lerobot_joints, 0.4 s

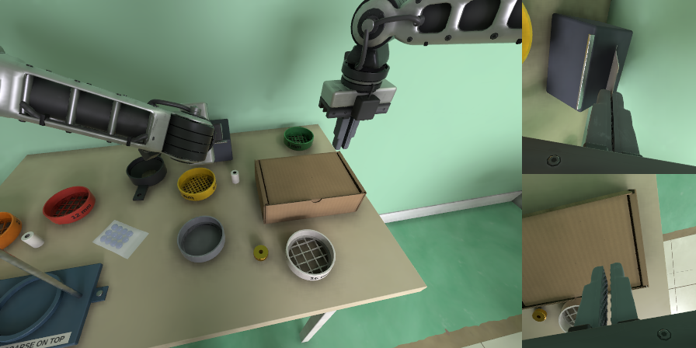R joints 115 31 -117 88 -67 79 39, 490 -156 152, 0 0 -100, 19 -98 0, 6. L joints 107 30 -123 115 34 -76 24, 548 144 133, 83 16 -53, 52 10 85, 0. Torso joints 351. Base. Head 1 45. Camera 121 2 427, 70 1 -71, 2 -100 0
{"right_j1.pos": 115.3, "right_j2.pos": 31.1, "right_j3.pos": -116.7, "right_j4.pos": 88.2, "right_j5.pos": -67.4, "right_j6.pos": 78.7, "right_j7.pos": 38.9, "right_grip.pos": 5, "left_j1.pos": 107.3, "left_j2.pos": 30.4, "left_j3.pos": -122.5, "left_j4.pos": 115.0, "left_j5.pos": 33.6, "left_j6.pos": -76.3, "left_j7.pos": 23.8, "left_grip.pos": 0, "t1.pos": 351.4, "forward.pos": 0.0, "left.pos": 0.0, "turn_left.pos": 0.0, "pan.pos": 1.2, "tilt.pos": 45.2}

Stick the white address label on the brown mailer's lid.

{"right_j1.pos": 115.3, "right_j2.pos": 31.0, "right_j3.pos": -116.7, "right_j4.pos": 88.1, "right_j5.pos": -67.4, "right_j6.pos": 78.7, "right_j7.pos": 38.9, "right_grip.pos": 7, "left_j1.pos": 114.9, "left_j2.pos": 34.1, "left_j3.pos": -119.5, "left_j4.pos": 121.6, "left_j5.pos": 41.3, "left_j6.pos": -67.7, "left_j7.pos": 12.2, "left_grip.pos": 0, "t1.pos": 351.2, "forward.pos": -0.1, "left.pos": 0.0, "turn_left.pos": 0.0, "pan.pos": 1.3, "tilt.pos": 45.1}
